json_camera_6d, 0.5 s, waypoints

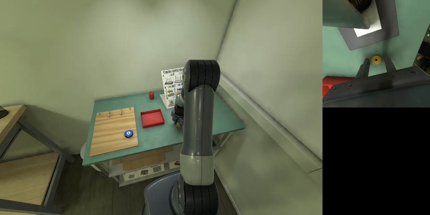R 116 127 856, -1 70 71, 57 59 -57, 41. Base. Head -16 46. Camera 1543, 0 -69 -72
{"arm": {"position": [0.116, 0.127, 0.856], "rotation": [0.820, -0.406, 0.404, 0.573, 0.589, -0.570], "gripper": 0.041}, "base": [0.000, 0.000, 0.000], "head": [-0.279, 0.802]}

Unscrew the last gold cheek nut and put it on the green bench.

{"arm": {"position": [0.117, 0.067, 0.795], "rotation": [0.860, -0.360, 0.362, 0.511, 0.615, -0.601], "gripper": 0.041}, "base": [0.000, 0.000, 0.000], "head": [-0.282, 0.801]}
